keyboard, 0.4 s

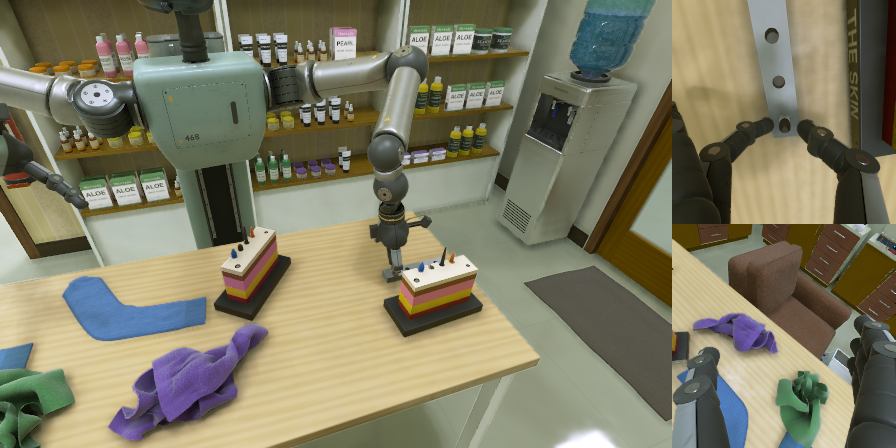R -477 318 482, 61 50 -62, -50 -36 -78, 126, tips 0 -75 145, 23 74 147, 0 74 147, -23 74 147. L 154 637 709, 13 99 1, 10 0 -100, 22, tips 0 22 145, 23 -100 131, 0 -18 147, -23 -100 132. Base. Camera 1481, 1 58 81, 100 -1 0

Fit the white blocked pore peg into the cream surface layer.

L> x13 thumb 0 -4 0 middle 0 6 0
